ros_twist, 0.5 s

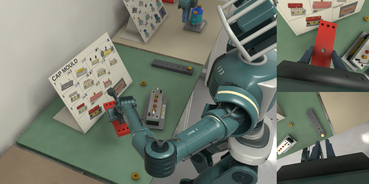R 380 -380 302, 0 0 -100, -22 -98 0, 18. L 479 218 116, 39 -36 -85, -68 -73 0, 56. Base. Camera 61 967 1046, 29 -68 -68, -92 -40 1

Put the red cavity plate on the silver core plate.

right_twist: {linear: {x: 0.000, y: 0.000, z: 0.000}, angular: {x: 0.00, y: 0.00, z: 0.00}}
right_gripper: {position: 0.018}
left_twist: {linear: {x: -0.121, y: -0.218, z: 0.022}, angular: {x: -0.01, y: -0.01, z: -0.66}}
left_gripper: {position: 0.046}
cmd_vel: {linear: {x: 0.000, y: 0.000}, angular: {z: 0.000}}
